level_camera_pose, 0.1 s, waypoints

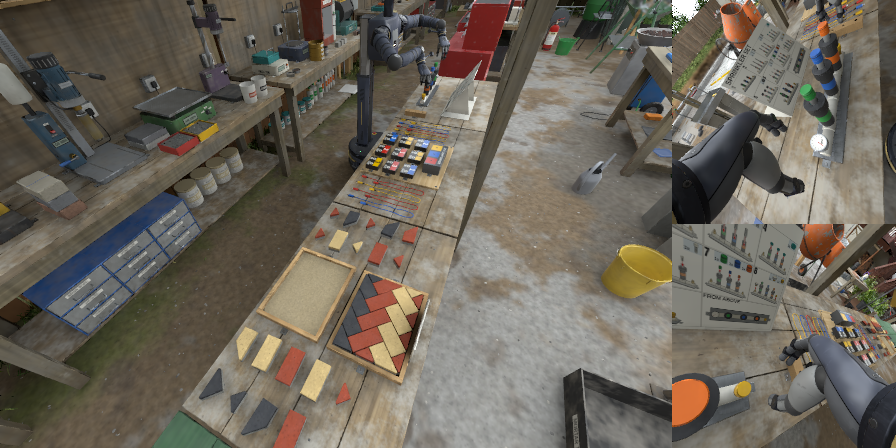R 606 801 2149, 0 100 0, 39 0 -92, 55, tips 13 12 125, 24 83 126, 7 82 126, -10 41 64, -21 40 57. L 814 740 2567, 0 100 0, -24 0 97, 80, tips 15 1 124, 24 -94 126, 6 -94 126, -10 -40 66, -21 -39 60. Base. Camera 959, -4 72 69, 100 5 0
R651700787500600500539500408055t500500500i500500500m500500500r500500500l500500500 L704685892500600500476500597080t500500500i500500500m500500500r500500500l500500500 B500500500

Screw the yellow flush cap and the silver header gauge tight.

R647689778500600500539500408079t501487500i500511500m499512500r500500502l500500502 L704685892500600500474500597080m501500500r500500501
